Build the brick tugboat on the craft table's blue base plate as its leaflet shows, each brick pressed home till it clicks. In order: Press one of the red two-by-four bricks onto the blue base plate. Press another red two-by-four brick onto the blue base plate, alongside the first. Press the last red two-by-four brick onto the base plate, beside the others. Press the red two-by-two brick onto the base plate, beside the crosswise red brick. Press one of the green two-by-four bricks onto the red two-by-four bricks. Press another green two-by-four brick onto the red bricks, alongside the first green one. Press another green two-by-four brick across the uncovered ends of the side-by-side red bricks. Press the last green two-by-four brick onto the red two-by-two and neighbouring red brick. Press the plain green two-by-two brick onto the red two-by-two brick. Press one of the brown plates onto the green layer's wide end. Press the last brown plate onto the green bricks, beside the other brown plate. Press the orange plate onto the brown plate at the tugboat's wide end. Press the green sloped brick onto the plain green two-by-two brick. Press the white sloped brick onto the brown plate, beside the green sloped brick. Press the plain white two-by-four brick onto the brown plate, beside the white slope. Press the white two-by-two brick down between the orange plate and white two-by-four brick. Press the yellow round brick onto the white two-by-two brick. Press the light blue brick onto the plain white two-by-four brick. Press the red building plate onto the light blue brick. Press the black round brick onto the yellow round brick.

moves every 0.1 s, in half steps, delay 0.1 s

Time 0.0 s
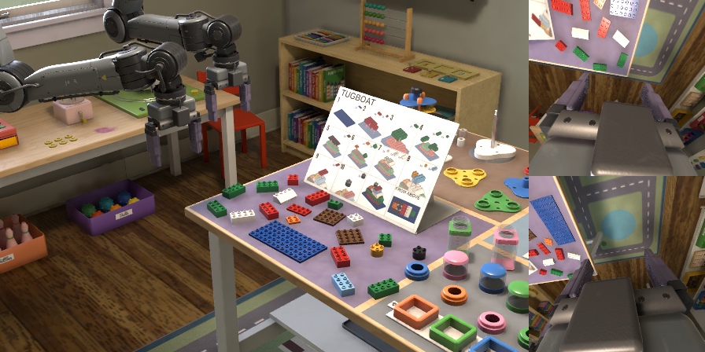C526 R441663611500600500423500436094e353623624 L467666683500600500423500436094e396617737

hold
B501501503
B503503509
B506506518
B510509528
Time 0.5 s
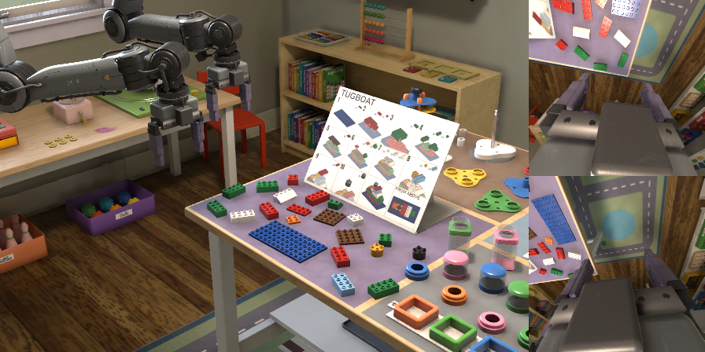C526 R445663612500600500425500434094e356623623 L468666685500600500425500434094e396617738

B513511538
B516514546
B518517553
B520519559
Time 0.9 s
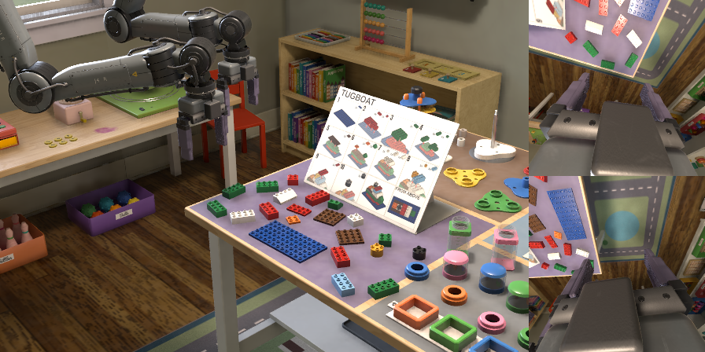C526 R462663622500600500435500424094e373623621 L475666697500600500435500424094e396617740

B522521565
B523523571
B524525575
B525526578
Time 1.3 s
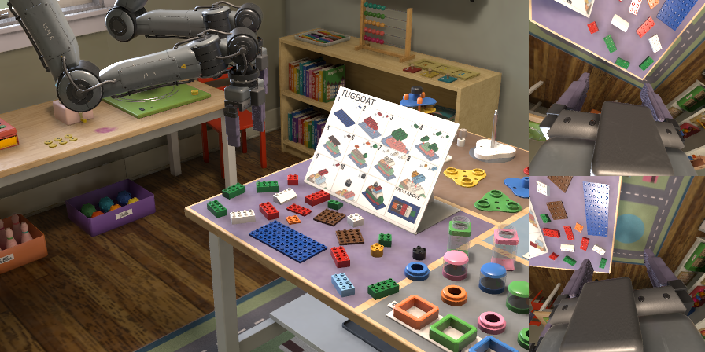C526 R485663642500600500453500412094e399623622 L483666719500600500453500412094e396617743

B526526580
B527526580
B526526579
B525525578
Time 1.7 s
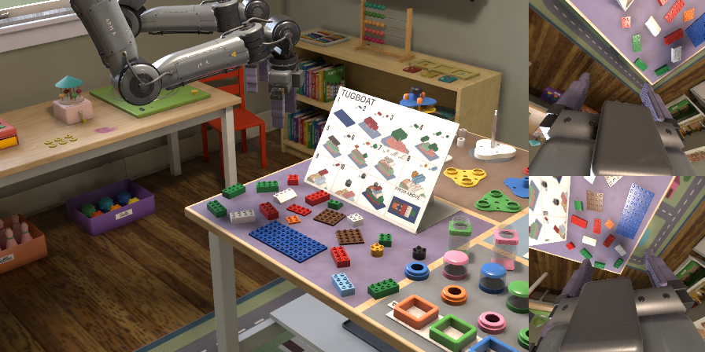C526 R507663671500600500475500403094e427623630 L486666745500600500475500403094e396617747

B525524576
B524523573
B522522568
B520520561
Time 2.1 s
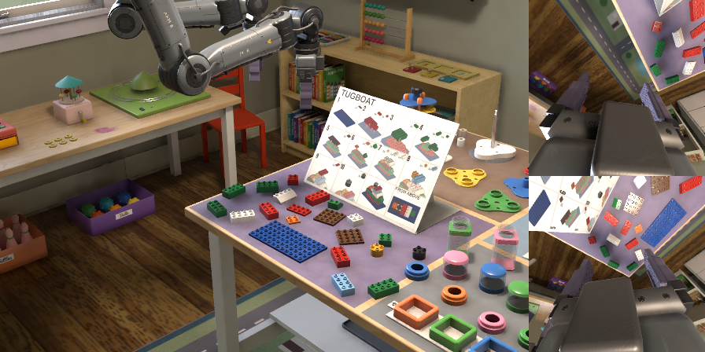C526 R519663701500600500498500400094e451623644 L482666768500600500498500400094e394617750

B519518555
B516515548
B513512540
B511510531
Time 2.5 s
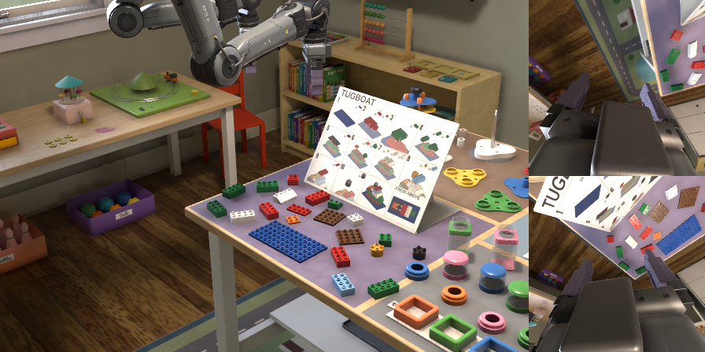C526 R524663723500600500513500401094e465623655 L477666783500600500513500401094e392617753

B508507523
B505504513
hold
hold
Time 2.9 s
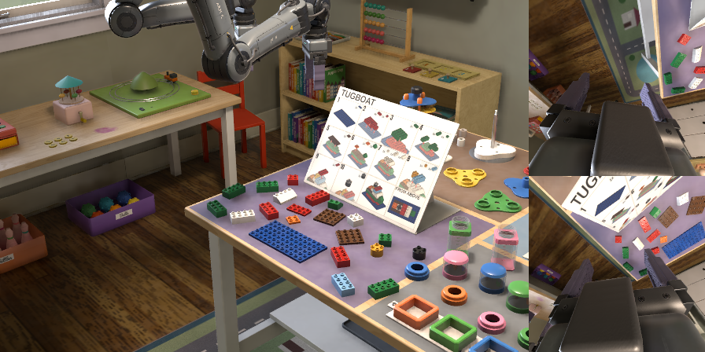C526 R525663729500600500517500402094e469623660 L475666788500600500517500402094e392617753

hold
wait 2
E497500
E483502
E460505
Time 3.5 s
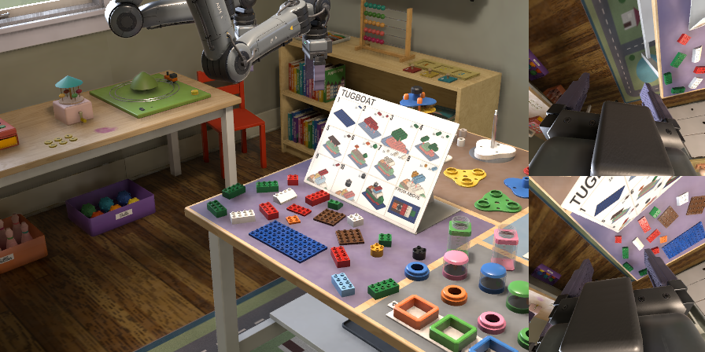C526 R524663729500600500517500401094e469623659 L475666788500600500517500401094e392617753

E430509
E401512
E375515
E356517
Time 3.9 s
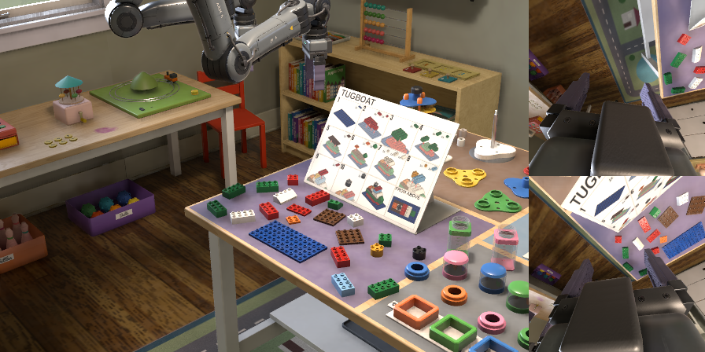C526 R524663729500600500517500401094e469623659 L475666788500600500517500401094e392617753

E342519
E336520
E338520
E347519
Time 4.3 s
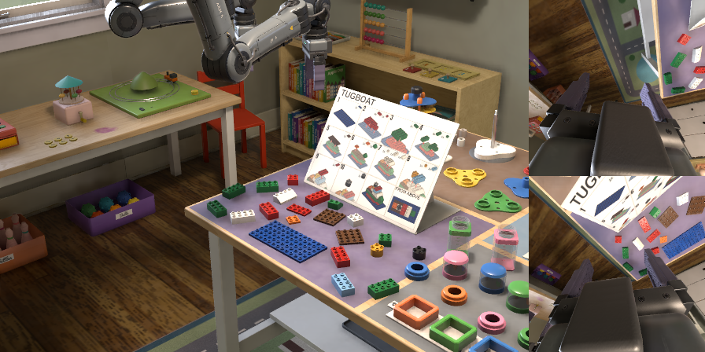C526 R524663729500600500517500401094e469623659 L475666788500600500517500401094e392617753

E364517
E387514
E415510
E447506
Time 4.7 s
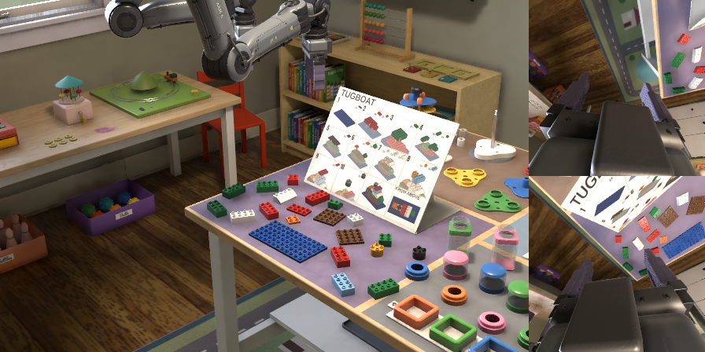C526 R524663729500600500517500401094e469623659 L475666788500600500517500401094e392617753

hold
hold
hold
hold
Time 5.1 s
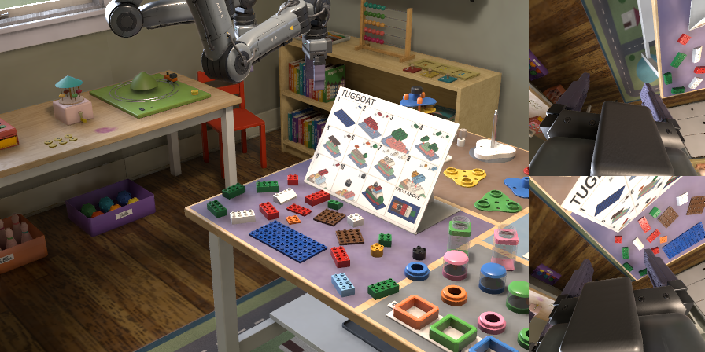C526 R524663729500600500517500401094e469623659 L475666788500600500517500401094e392617753

hold
hold
R500510487500496500460
R501520475500490500460
R500532460500482500460
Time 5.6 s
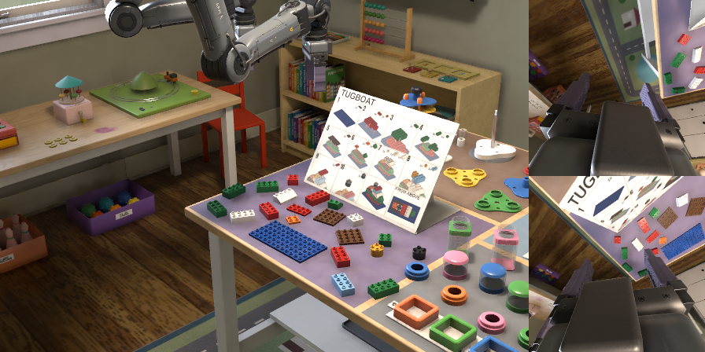C526 R525664727500600500519500402094e468623659 L475666788500600500517500401094e392617753

R499542450500478500460
R501550441500476500467
R501554435500472500500
R500556433500472500500
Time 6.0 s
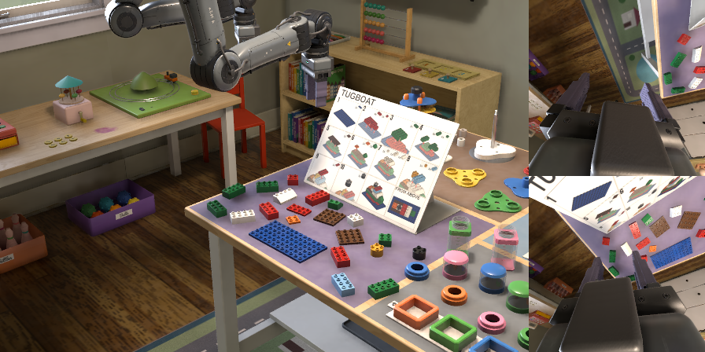C526 R525675714500600500539500408054e461626650 L475666788500600500517500401094e392617753

R500556433500472500500
R501550441500474500500
R499540450500480500500
R500528465500486500500
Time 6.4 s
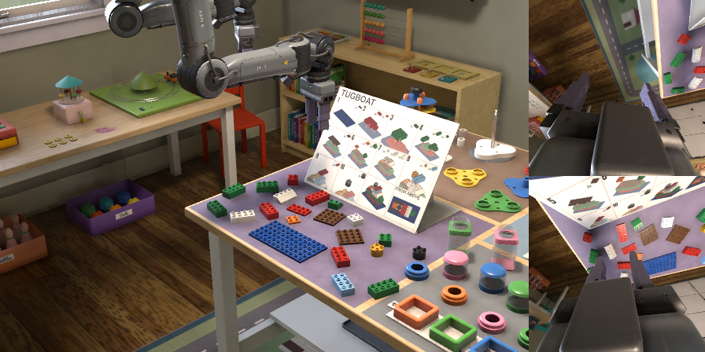C526 R525686701500600500555501417045e454627644 L475666788500600500517500401094e392617753

R501520477500490500500
R501510489
hold
hold
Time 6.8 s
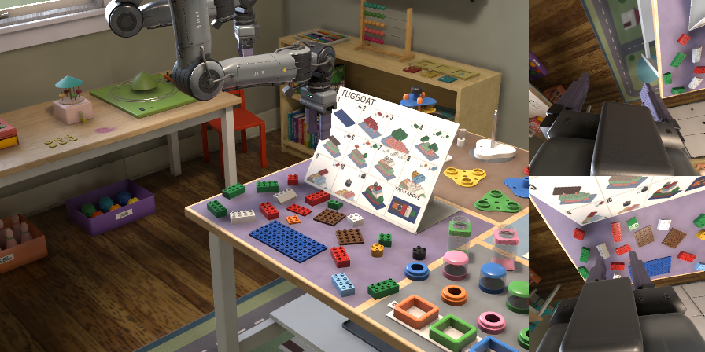C526 R525689698500600500559501419045e453627643 L475666788500600500517500401094e392617753

hold
hold
R500506500e501506498 L500506500e500506500
R500518500e501518498 L500518500e500518500
R500530500e501532498 L500530500e500532500
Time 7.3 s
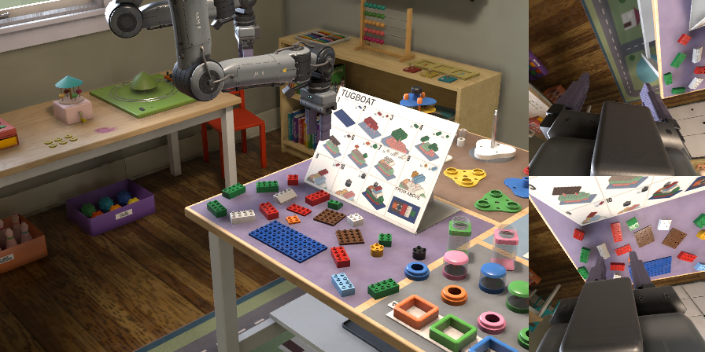C526 R525691698500600500559500419045e453628643 L475668788500600500517500401094e392619753

R500540500e502540499 L500540500e500540500
R500550500e504542499 L500550500e501542498
R502552499e503540497 L500552500e501542496
R500544500e499540498 L500544500e501540498
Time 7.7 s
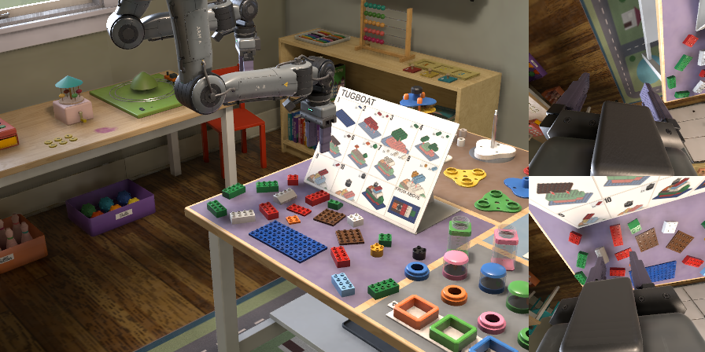C526 R525701698500600500559500419045e454637643 L475679788500600500517500401094e392628753

R498540501e499540498 L500540500e500540500
R500540500e499540498 L500540500e500540500
R502538499e499540498 L500538500e500540500
R500538500e499540498 L500538500e500540500
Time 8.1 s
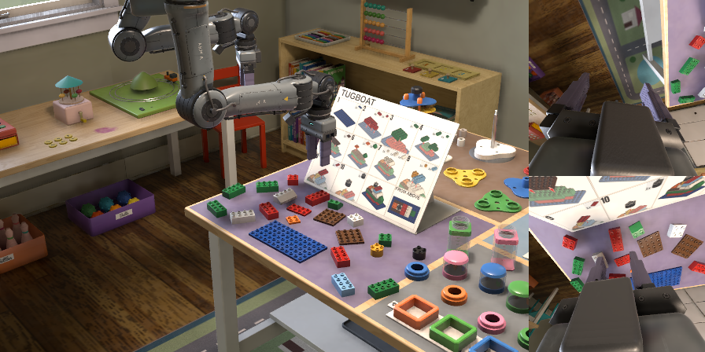C526 R525710698500600500559500419045e454646643 L475688788500600500517500401094e392637753

R498538501e499540498 L500538500e500540500
R500540500e499540498 L500538500e500540500
R500538500e499540498 L500538500e499540502
R500538500e501540498 L500538500e499540502
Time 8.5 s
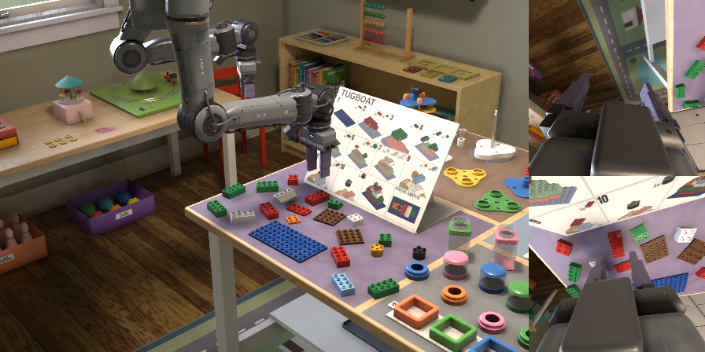C526 R525718698500600500559500419045e454653643 L475695788500600500517500401094e392643753

R500540500e501540498 L500540500e500540500
R500540500e499540498 L500540500e500540500
R500536500e499540498 L500536500e500540500
R500528500e498540499 L500528500e499540504
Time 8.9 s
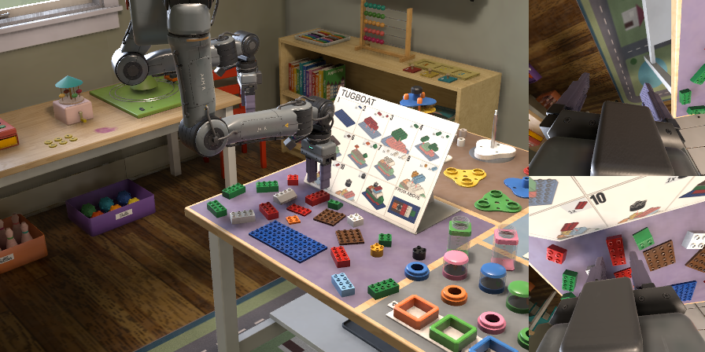C526 R525727698500600500559500419045e454664643 L475705788500600500517500401094e392654753

R500516500e499528498 L500516500e499528504
hold
hold
hold
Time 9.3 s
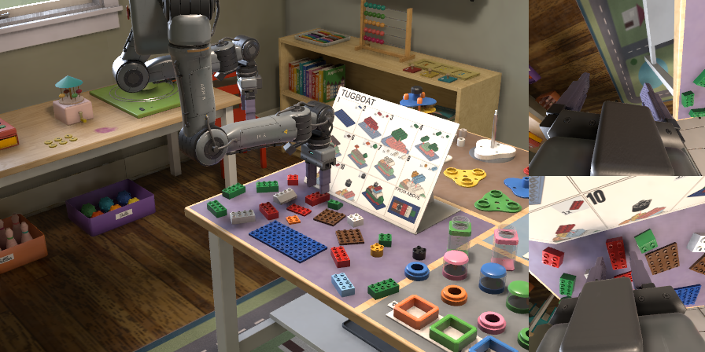C526 R525729698500600500559500419045e453667643 L475707788500600500517500401094e392658754

hold
hold
R497518497500498500500
R493534496
R493536498
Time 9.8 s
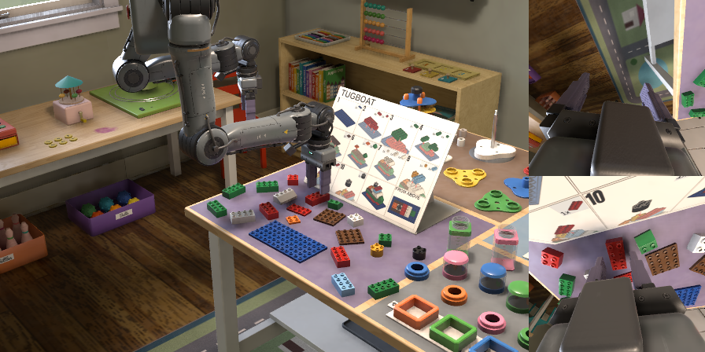C526 R524732698500600500560500420045e453667642 L475707788500600500517500401094e392658753

R498526499500500500460
R502514499500500500460
R500504500500500500460
hold
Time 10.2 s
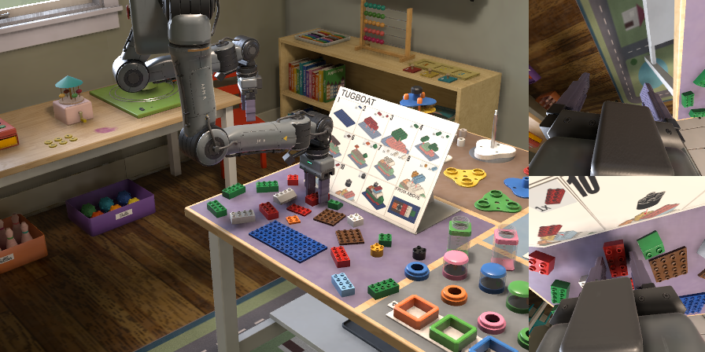C526 R524737697500600500560500420045e454667642 L475707788500600500517500401094e392658753

R500500500500500500460
R500500500500500500469
R500498500500502500500
R497486497500508500500
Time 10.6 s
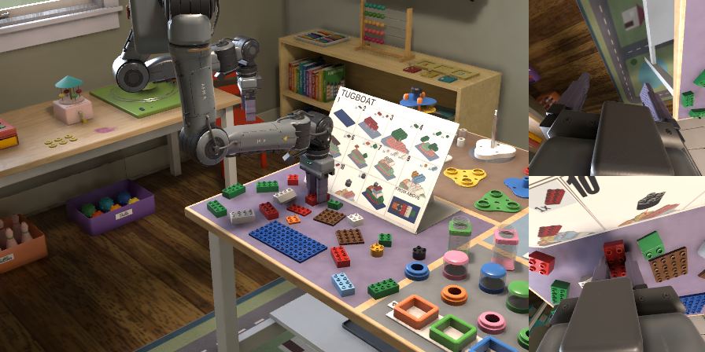C526 R524736697500600500560500420031e454667642 L475707788500600500517500401094e392658753

R495474489500514500500
R489472478500528500500
R484474467500540500500
R476480455500548500500
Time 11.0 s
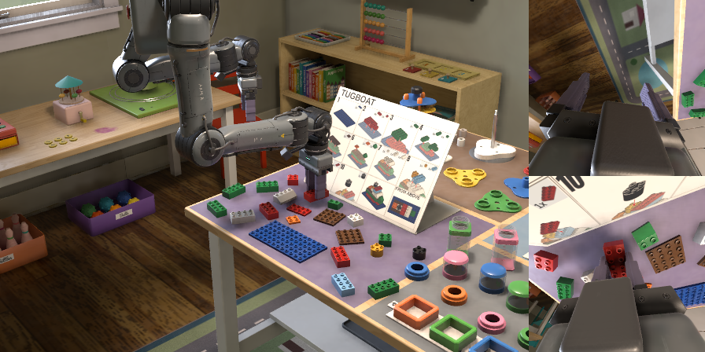C526 R523732695500600500549500413031e451667641 L475707788500600500517500401094e392658753

R471484446500552500500
R467488439498554501500
R464492431498556501500
R461498428500556500500
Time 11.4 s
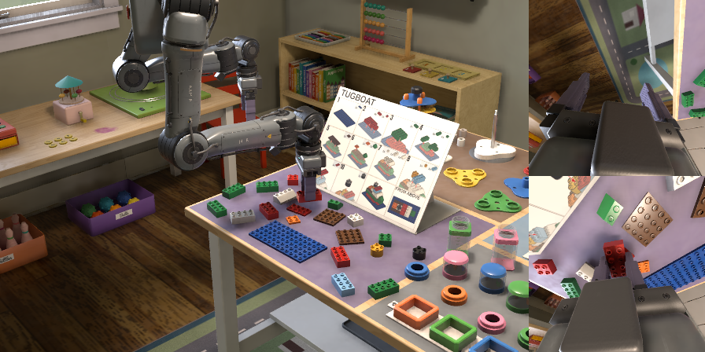C526 R515728682500600500507500400031e438666632 L475707788500600500517500401094e392658753

R461502426500554500500
R461504428498554501500
R464506431498554501500
R466510437499556498500
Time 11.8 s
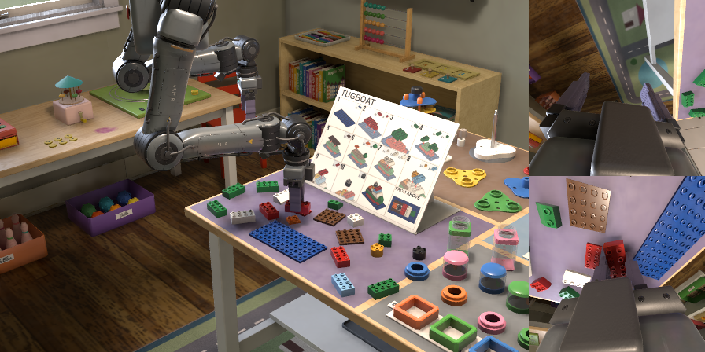C526 R507728666499600500466500406031e424662629 L475707788500600500517500401094e392658753

R468512445500554500500
R476514457498546501500
R484512467498538501500
R489512476500526500500
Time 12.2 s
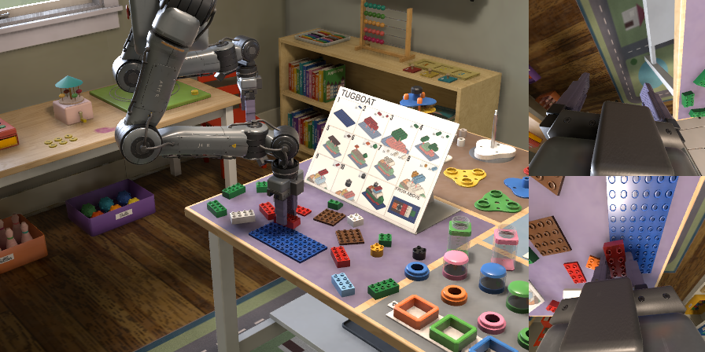C526 R501731655500600500433500426031e416659632 L475707788500600500517500401094e392658753

R491514486500514500500
hold
R499502498500502500500
hold
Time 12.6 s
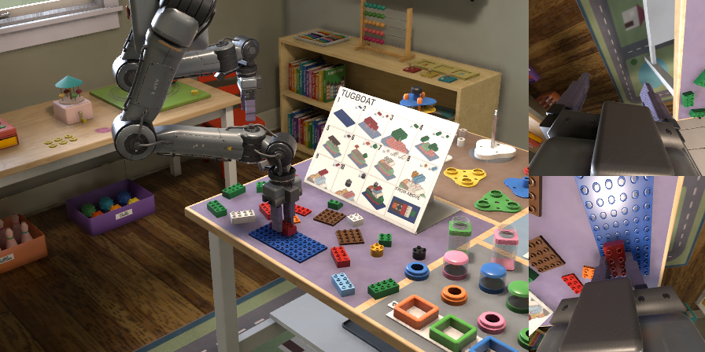C526 R499733652500600500426500433031e414658635 L475707788500600500517500401094e392658753

R500500500500500500500
R500500500
R499502502
R497506505
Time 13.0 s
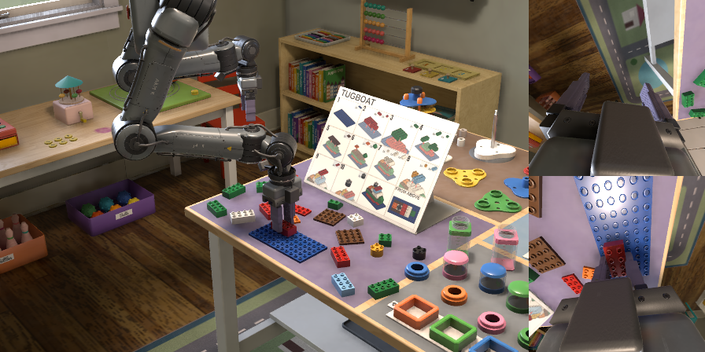C526 R499733652500600500426500433031e414658635 L475707788500600500517500401094e392658753

hold
hold
hold
R500502500
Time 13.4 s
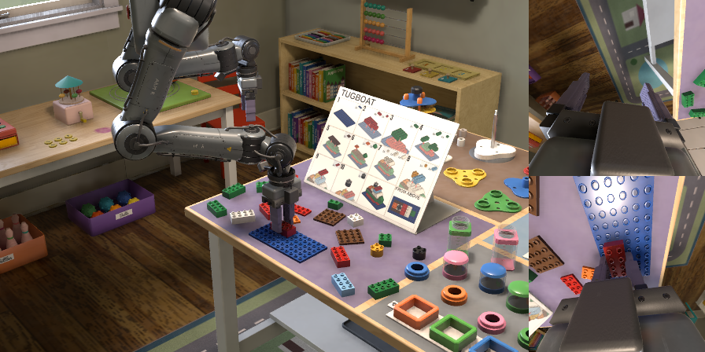C526 R499734652500600500426500433031e414658635 L475707788500600500517500401094e392658753

hold
R501506498
R501510498
R500516500
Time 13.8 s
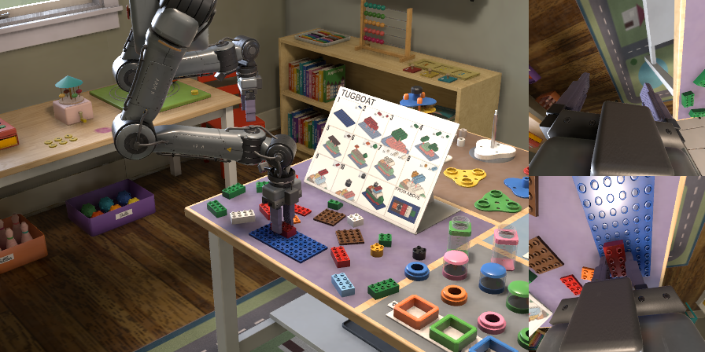C526 R499734652500600500426500433031e414658636 L475707788500600500517500401094e392658753

R500526500
R500526500
hold
R498516501
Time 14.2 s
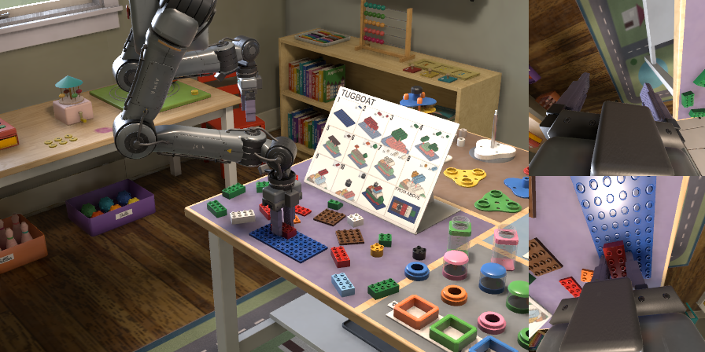C526 R499736652500600500426500433031e414659638 L475707787500600500517500401094e392658753

hold
R498514501
R498508501
R498502501500498500510
R498500501
hold
R500500500
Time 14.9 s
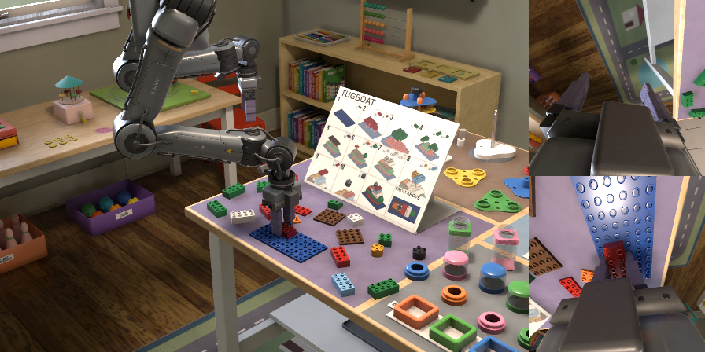C526 R499736652500600500426500433031e414659637 L475707788500600500517500401094e392658753

hold
hold
R502496499
R505482494500494500500
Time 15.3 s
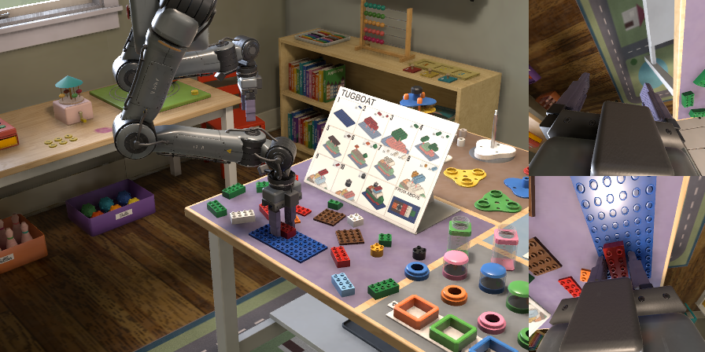C526 R499736652500600500426500432041e414659637 L475707788500600500517500401094e392658753

R513466488500486500500
R527460473500470500500
R542460460500458500536
R556468449500452500500
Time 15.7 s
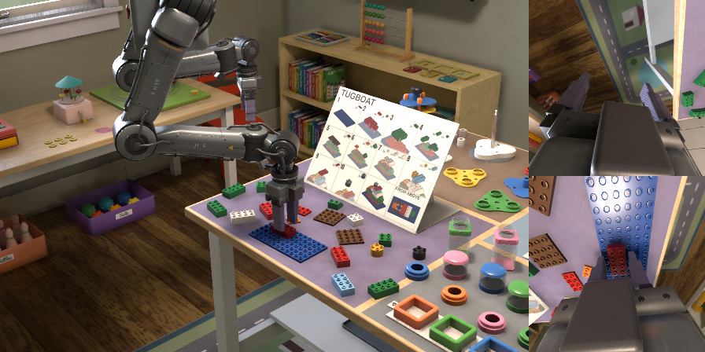C526 R503728648500600500439500421041e416660636 L475707788500600500517500401094e392658753

R564478443500450500500
R567486438500452500500
R568494435500454500500
R568502435500452500500
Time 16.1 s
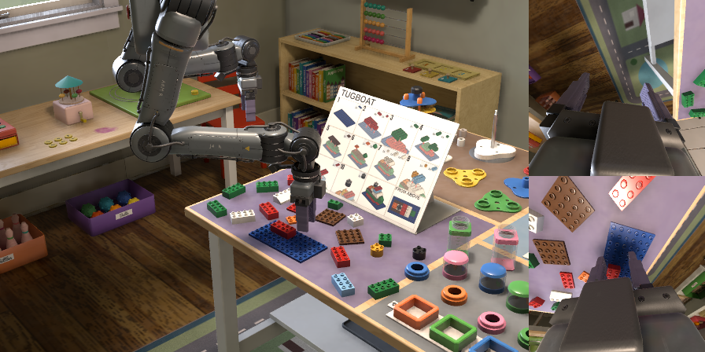C526 R517724635500600500471500404056e429664643 L475707788500600500517500401094e392658753

R567508438499450498500
R555516448498454499500
R540522460498460501500
R525524473500472500500
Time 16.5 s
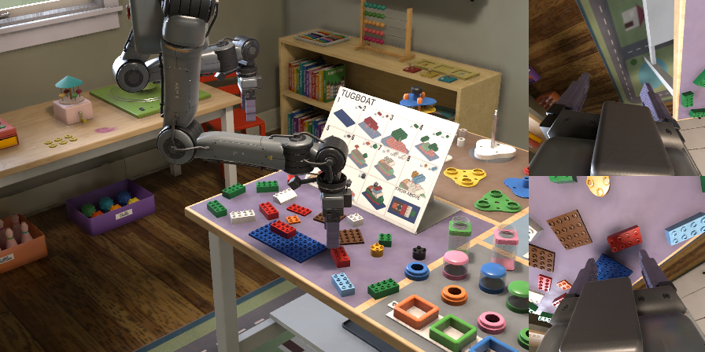C526 R530727623500600500507500400077e444667643 L475707788500600500517500401094e392658753

R516524485499484498500
R506516494
hold
hold
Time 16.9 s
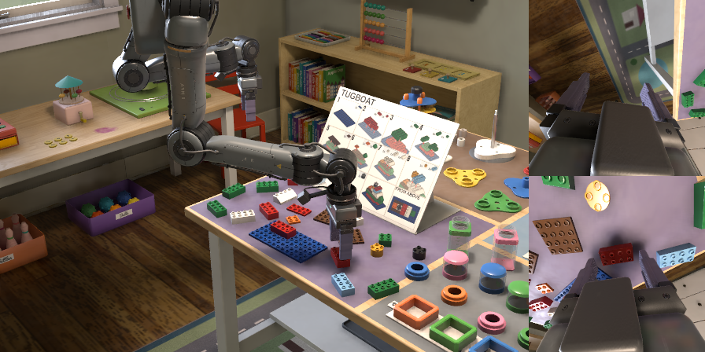C526 R533731620500600500517500402077e446667642 L475707788500600500517500401094e392658753

R496516501
R494530502
R494530502
R498520501
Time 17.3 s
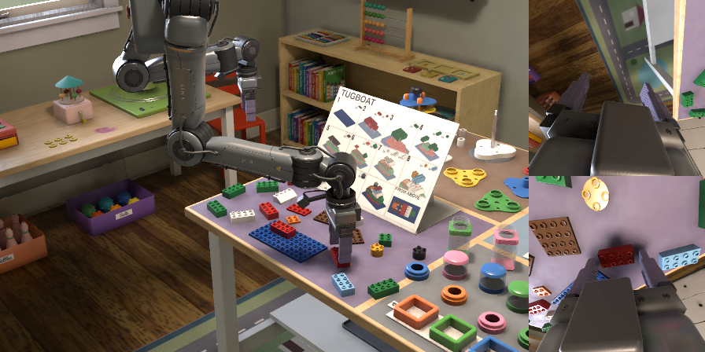C526 R533735620500600500517500401077e446667642 L475707788500600500517500401094e392658753

R500510500
hold
hold
R500500500501500502460
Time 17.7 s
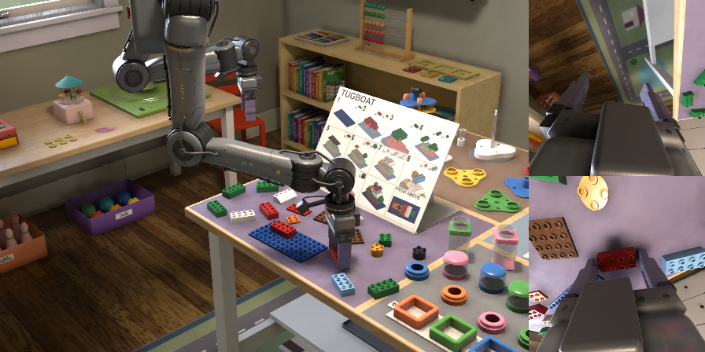C526 R533737620500600500517500401077e446667642 L475707788500600500517500401094e392658753

R500500500501500502460
R500500500500500500460
hold
R500500500500500500460
